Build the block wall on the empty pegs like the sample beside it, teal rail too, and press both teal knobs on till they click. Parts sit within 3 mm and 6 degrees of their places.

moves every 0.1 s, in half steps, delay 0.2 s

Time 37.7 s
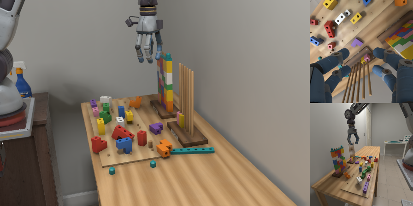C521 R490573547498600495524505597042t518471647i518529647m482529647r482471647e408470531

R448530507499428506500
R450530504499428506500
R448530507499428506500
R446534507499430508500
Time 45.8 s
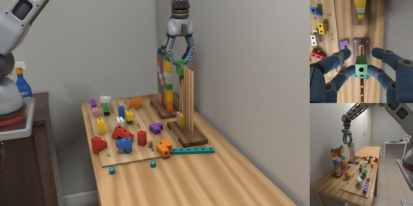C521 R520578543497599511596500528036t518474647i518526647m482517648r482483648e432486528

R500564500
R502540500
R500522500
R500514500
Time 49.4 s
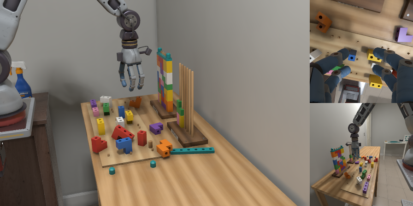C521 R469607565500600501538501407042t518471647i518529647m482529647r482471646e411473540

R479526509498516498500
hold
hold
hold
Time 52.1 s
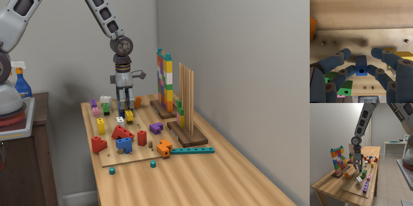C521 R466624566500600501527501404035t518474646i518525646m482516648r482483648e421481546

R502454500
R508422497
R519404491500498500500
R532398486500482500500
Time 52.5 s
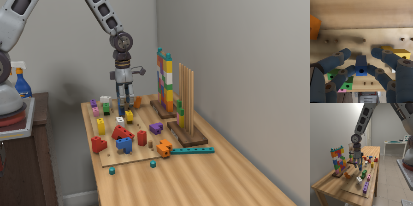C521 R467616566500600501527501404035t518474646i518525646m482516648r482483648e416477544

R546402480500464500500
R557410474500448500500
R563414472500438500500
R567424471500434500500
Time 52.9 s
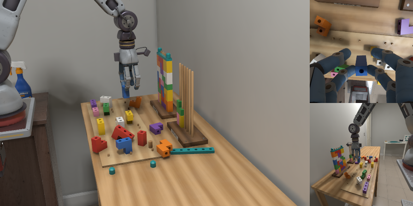C521 R475597562500600501547501412035t518474646i518525646m482516648r482483648e408471538

R569432471500432498500
R569438471500432498500
R569440471498430498500
R569440471498430500500
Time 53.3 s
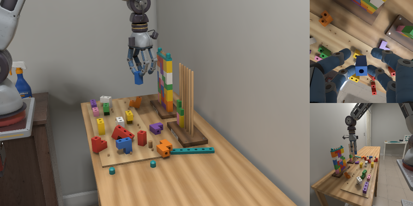C521 R489582557500600501581500442035t518474646i518525646m482516648r482483648e410471534

R569438469500432500500
R573436468500432498500
R574434468500432498500
R578436468500436498500
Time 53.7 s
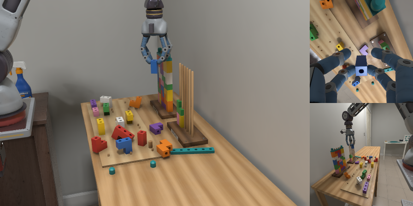C521 R503570551500600500599500486035t518474646i518525646m482516648r482483648e416474532

R576442466500444500500
R559470474500460498500
R538500483498476500500
R517510494
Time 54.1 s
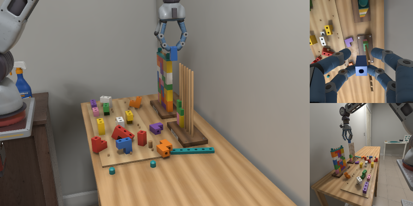C521 R517559544500600501597500524035t518474646i518525646m482516648r482483648e425480530

R508506497500498500500
hold
hold
hold
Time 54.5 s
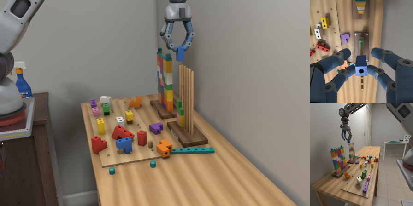C521 R519560543500600500596500528035t518474646i518525646m482516648r482483648e427482530

R500504502
R501508504498502498500
R501512504
R500512502
R500514500
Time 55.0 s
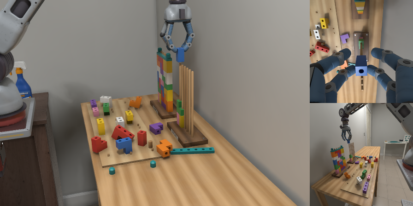C521 R520561544501600499596499527035t518474646i518525646m482516648r482483648e427482531

R500518500
R500542500
R500570500
R500586500
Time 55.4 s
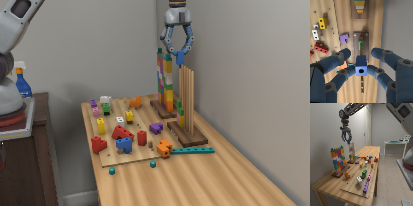C521 R520566544501600499596499527035t518474646i518525646m482516648r482483648e428483531

R500586500
R502588500
R502584500
R500564500
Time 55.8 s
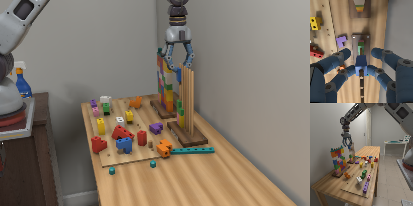C521 R520586544501600499596500527035t518474646i518525646m482516648r482483648e432486531

R500540500500500500500
R500522500
R500514500
R500506500
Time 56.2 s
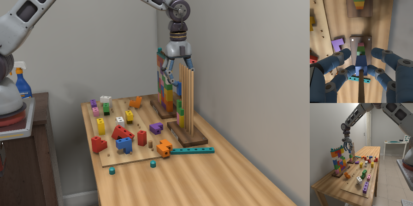C521 R520593544500600499596500527035t518474646i518525646m482516648r482483648e435489532

hold
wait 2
Rm500510500r500492500
Rm500509499r500490500
Rm500509499r500490500
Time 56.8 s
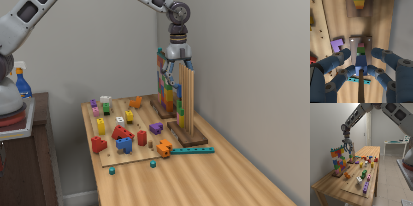C521 R520594544501600499596500527035t518474646i518525646m482518648r482482648e435490532

Rm500505500r500495500
Rm500501500r500500499
Rm500499500r500502499
hold
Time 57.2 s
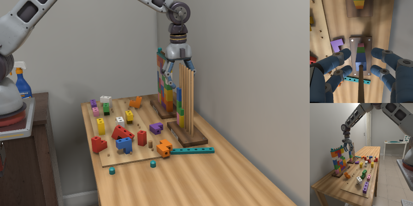C521 R520594544501600499596500527035t518474646i518525646m482526647r482474647e435490532

Rr500501500
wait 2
R500478500t500497500i500504500m500504500r500496500
R500452500
R500418500i500503500
R496400497t500499500
R489388489500498500500
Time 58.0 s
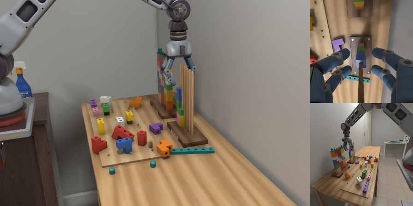C521 R520588544501600499596499527041t518472646i518529647m482528647r482472647e433487532

R479398481500494500500
R459438461500486502500
R440482443500478502500
R433530434500470502500
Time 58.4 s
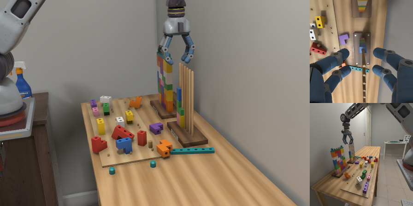C521 R515567540501600499595499531042t518471646i518529647m482529647r482471647e424480529

R435558438500464500500
R440576443500462500500
R445578447500462500500
R449580448498462500500
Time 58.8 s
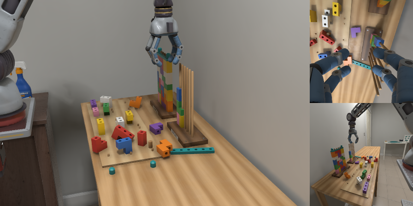C521 R504574529500600500587500549042t518471646i518529647m482529647r482471647e416474524

R449582450498462500500
R449584452500462500500
R449588452500462502500
R451590452500464500500
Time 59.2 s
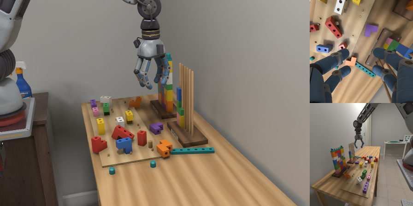C521 R493590519500600500571500571042t518471646i518529647m482529647r482471647e416474520

R454588454498468500500
R461572463500478500500
R472550473500486500500
R486526486
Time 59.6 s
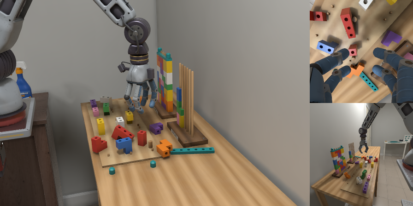C521 R484608509500600500552500585042t518471646i518529647m482529647r482471647e420476515

hold
hold
hold
R500514500498498500500t500503500i500497500m500497500r500503500
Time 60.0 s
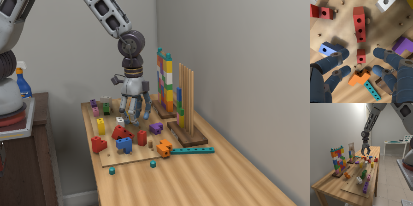C521 R481613507500600500549500587042t518471646i518529647m482529647r482471647e421477514

R500532498t500505499i500493499m500492498r500508498
R498552498t500501500i500499500m500498500r500502500
R500558498t500502499i500497499m500496499r500503499
R500548500t500499501i500501501m500502501r500498501
R500530500
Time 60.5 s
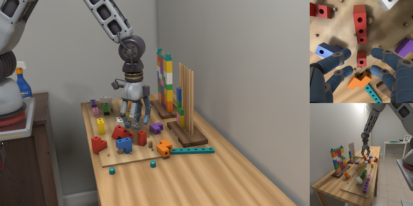C521 R481621506500600500548500588035t518474646i518525646m482525646r482476646e426481513

hold
Rm500501500r500499500
hold
hold
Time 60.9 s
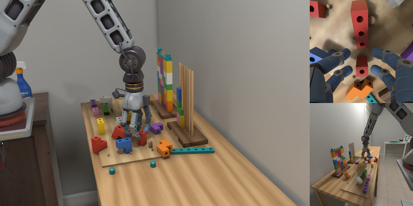C521 R481625506500600500548500588037t518474647i518526647m482526647r482474647e429483513

Rm500490500r500510500
hold
Rm500490500r500510500
hold
Rm500493499r500507499
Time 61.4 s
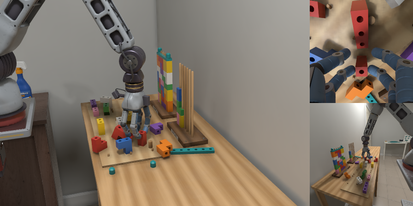C521 R481625506500600500548500588037t518474647i518526647m482518648r482482647e429483513

Rm500490498r500509498
Rm500487496r500512497
R500502500m500485494r500514495
Rr500515494
Rm500485494
hold
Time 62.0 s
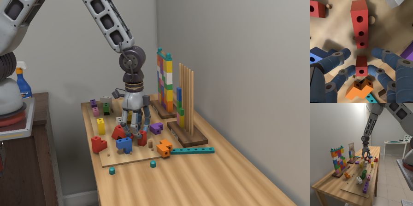C521 R481625506500600499548500588037t518474647i518526647m482517648r482483648e429483513

hold
R500478500
R500450502
R504414503
R509394509
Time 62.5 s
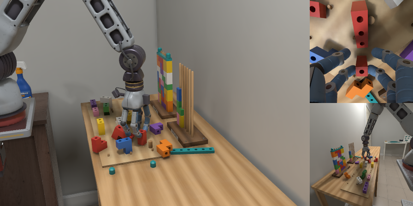C521 R481620506500600499548500588037t518474647i518526647m482517648r482483647e426481513

R520384516500508500500
R534386526500516502500
R545396534502526502500
R552402542502534500500
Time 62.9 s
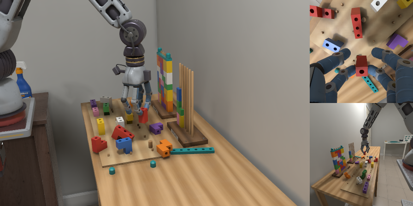C521 R485599509500600499552501585037t518474647i518526647m482517648r482483647e415473516

R556414545500540500500
R561424547500542500500
R563432546500542500500
R563436548502540500500
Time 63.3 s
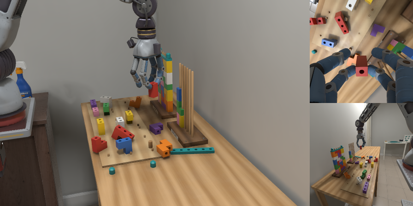C521 R496581518500600499572500569037t518474647i518526647m482517648r482483647e413472520

R565436552502540500500
R568434554502540500500
R572432557500540500500
R572438555500536500500
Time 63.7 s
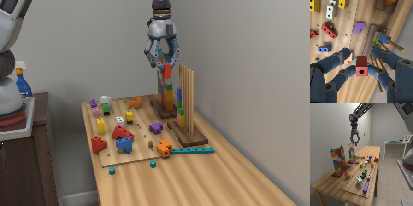C521 R509568528500600500589500546037t518474647i518526647m482517648r482483647e419476524

R558466545500524498500
R536498528500514498500
R518510514
hold
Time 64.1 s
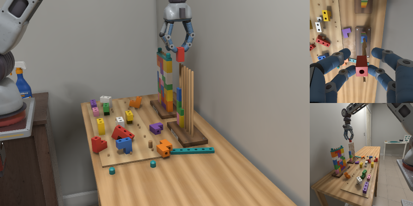C521 R520560537500600500596500529037t518474647i518526647m482517648r482483647e427482528

R500500500502500500500
hold
hold
R500504500498500500500
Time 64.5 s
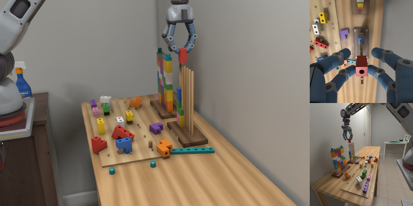C521 R521561538500600500596500528037t518474647i518526647m482517648r482483647e428483528

R500506500
R500510500
R500512500
R500514500
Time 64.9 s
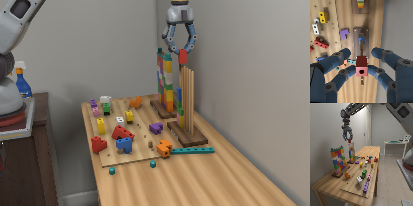C521 R521562538500600499596500528037t518474647i518526647m482517648r482483647e428483528

R500520500
R500542500
R500570500
R500586500
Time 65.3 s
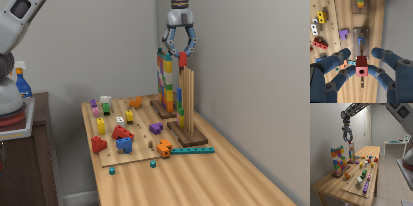C521 R521567538500600500596500528037t518474647i518526647m482517648r482483647e429483528

R500588500
R502586500
R500580500
R500562500
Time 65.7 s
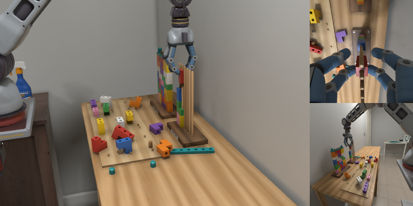C521 R521584538500600500596500528037t518474647i518526647m482517648r482483647e433487529

R500538500
R502520500
R500512500
R500506500
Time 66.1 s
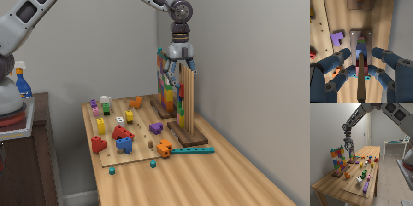C521 R521593538500600500596500528037t518474647i518526647m482517648r482483647e436490529

hold
hold
Rm500508500r500492500
Rm500509500r500491500
Rm500509499r500491499
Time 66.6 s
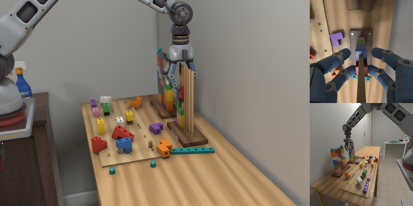C521 R521594538500600500596500528037t518474647i518526647m482517648r482483647e436490529

Rm500506500r500493500
Rm500501500r500499500
Rm500499500r500501500
hold
